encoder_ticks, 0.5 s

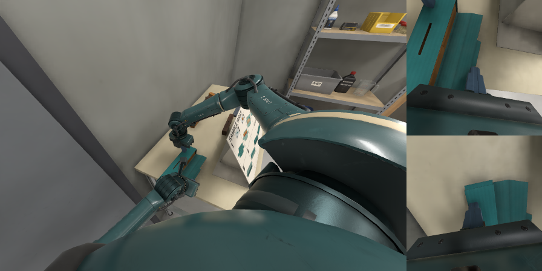R joints 82 43 -114 83 -99 62 115, 501 -288 52, 5 -9 -99, -94 -35 -1, 0. L joints 38 -2 -82 86 -151 60 16, 336 -210 42, 20 -54 -82, -93 -36 1, 0. Torso joints 472. Base. Head -42 44. Camera 89 -54 604, 54 -48 -69, -67 -74 0
2987,2540,748,2996,921,2753,3355,0,2485,2025,1119,3032,333,2729,2227,0,472,0,0,2048,1572,2549

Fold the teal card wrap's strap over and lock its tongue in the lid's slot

2977,2536,743,2986,920,2750,3350,0,2538,2045,1159,3046,402,2756,2190,1,472,0,0,2048,1572,2549
